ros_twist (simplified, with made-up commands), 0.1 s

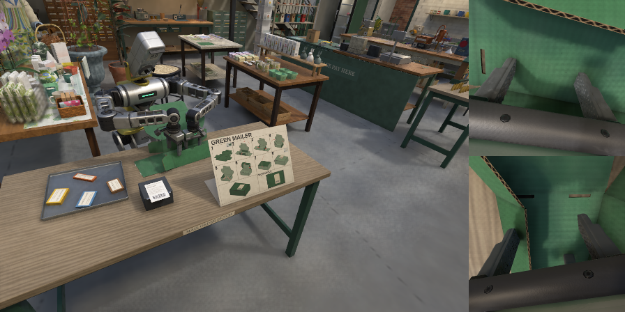R 463 -66 69, -8 0 -100, -99 -7 8, 75. L 436 77 15, -6 1 -100, -15 -99 0, 75. Base. Camera 1441 -653 806, -56 61 -56, 70 71 7

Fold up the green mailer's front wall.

right_twist: {linear: {x: 0.135, y: -0.005, z: 0.042}, angular: {x: -0.04, y: 0.07, z: -0.23}}
right_gripper: {position: 0.075}
left_twist: {linear: {x: 0.000, y: 0.000, z: 0.000}, angular: {x: 0.00, y: 0.00, z: 0.00}}
left_gripper: {position: 0.075}
cmd_vel: {linear: {x: 0.000, y: 0.000}, angular: {z: 0.00}}
